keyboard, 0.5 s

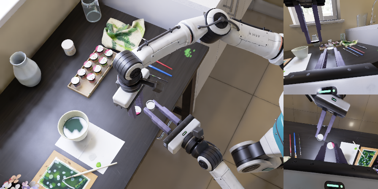R -99 1003 502, -1 100 0, -51 0 -86, 32. L -53 1060 534, -70 0 71, 71 0 70, 28. Camera 1138, -7 87 48, 100 8 0

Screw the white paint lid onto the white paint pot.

R> d39 r5 w30 q41 x6 L> x10
